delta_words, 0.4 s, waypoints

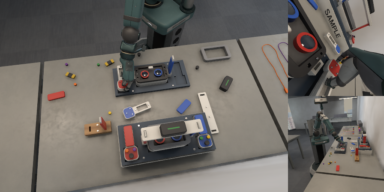R -78 769 394, -36 93 -9, 19 -2 -98, 43, tips 15 7 124, 16 84 125, 7 45 63. Base. Camera 826, 3 92 39, 100 -3 0

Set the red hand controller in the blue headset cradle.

R down 5 tipnear 2 close 15t501521498i502479497m500500500 B500500500
